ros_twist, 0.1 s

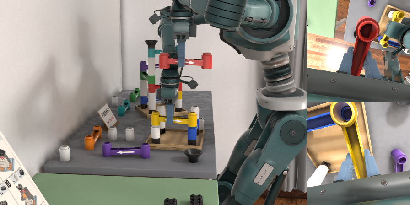R 336 98 103, 0 0 -100, 6 100 0, 23. L 290 240 326, 0 0 -100, 2 -100 0, 23. Base. Camera 222 1526 486, 12 -97 -22, -99 -12 -1

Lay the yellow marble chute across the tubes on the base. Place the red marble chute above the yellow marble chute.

right_twist: {linear: {x: -0.001, y: 0.002, z: -0.018}, angular: {x: 0.00, y: 0.00, z: 0.00}}
right_gripper: {position: 0.000}
left_twist: {linear: {x: 0.000, y: 0.000, z: 0.000}, angular: {x: 0.00, y: 0.00, z: 0.00}}
left_gripper: {position: 0.000}
cmd_vel: {linear: {x: 0.000, y: 0.000}, angular: {z: 0.00}}
